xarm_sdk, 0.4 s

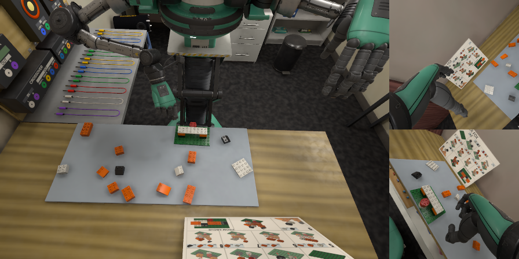R 331 -110 143, 2 -1 -100, 89 46 1, 26, tips 16 18 107, 16 75 107, 6 44 74, -10 40 66, -22 39 59. L 458 261 486, 0 0 -100, -97 25 0, 96, tips 15 12 123, 21 -106 124, 4 -106 125, -13 -107 122, -28 -104 102. Base. Camera 773 -18 739, -53 1 -85, -3 100 3
right.set_servo_cartesian([330.7, -110.4, 143.3, 179.5, 1.1, 117.5])
right.set_gripper_position(231)
right.move_thumb(16.2, 18.3, 106.6)
right.move_index(16.5, 75.0, 107.3)
right.move_middle(6.1, 43.7, 73.8)
right.move_ring(-10.0, 40.1, 66.0)
right.move_little(-21.5, 39.4, 59.5)
left.set_servo_cartesian([458.3, 261.4, 486.0, -180.0, -0.2, -104.8])
left.set_gripper_position(850)
left.move_thumb(15.1, 12.0, 123.1)
left.move_index(21.1, -105.7, 124.2)
left.move_middle(4.0, -106.2, 125.3)
left.move_ring(-12.5, -106.9, 121.6)
left.move_little(-28.1, -104.4, 102.2)
base.move(0.0, 0.0, 0.0)

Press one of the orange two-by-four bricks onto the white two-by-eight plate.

right.set_servo_cartesian([332.3, -215.3, 135.1, 180.4, 0.9, 133.5])
right.set_gripper_position(234)
right.move_middle(6.1, 43.7, 73.9)
right.move_ring(-10.0, 40.1, 65.8)
right.move_little(-21.4, 39.5, 59.1)
left.set_servo_cartesian([458.0, 261.4, 485.9, -180.0, -0.2, -104.7])
base.move(-0.1, 0.1, 0.0)
